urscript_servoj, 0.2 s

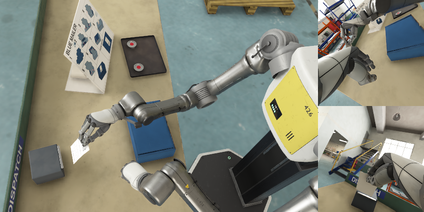R joints 24 10 -12 91 23 -24 6, 792 -129 189, 65 43 -63, 66 9 75, 0, tips 18 45 134, 26 57 135, 7 56 135, -11 46 60. L joints 37 20 -32 103 46 -81 -7, 633 29 140, 0 0 -100, -49 87 0, 18, tips 16 -34 134, 25 -67 135, 7 -68 135, -11 -43 72. Torso joints 801. Base. Camera 730 329 1141, -21 -50 -84, -97 23 11
servoj([0.4187, 0.1679, -0.2099, 1.5832, 0.4067, -0.4125, 0.1022]) # right
rq_move(255) # right
set_thumb([0.018, 0.045, 0.134]) # right
set_index([0.026, 0.057, 0.135]) # right
set_middle([0.007, 0.056, 0.135]) # right
set_ring([-0.011, 0.046, 0.060]) # right
servoj([0.6504, 0.3440, -0.5669, 1.7957, 0.8108, -1.4132, -0.1210]) # left
rq_move(212) # left
set_thumb([0.016, -0.034, 0.134]) # left
set_index([0.025, -0.067, 0.135]) # left
set_middle([0.007, -0.068, 0.135]) # left
set_ring([-0.011, -0.043, 0.072]) # left
set_torso([0.801])
set_base([0.000, 0.000, 0.0000])

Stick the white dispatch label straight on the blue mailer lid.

servoj([0.2888, 0.1367, -0.2288, 1.7456, 0.3629, -0.4284, 0.0879]) # right
set_thumb([0.019, 0.063, 0.126]) # right
set_index([0.024, 0.049, 0.131]) # right
set_middle([0.006, 0.046, 0.130]) # right
set_ring([-0.011, 0.045, 0.061]) # right
servoj([0.6500, 0.3438, -0.5676, 1.7945, 0.8095, -1.4117, -0.1218]) # left
rq_move(211) # left
set_index([0.026, -0.067, 0.136]) # left
set_middle([0.007, -0.067, 0.135]) # left
set_base([0.000, 0.000, 0.0005])
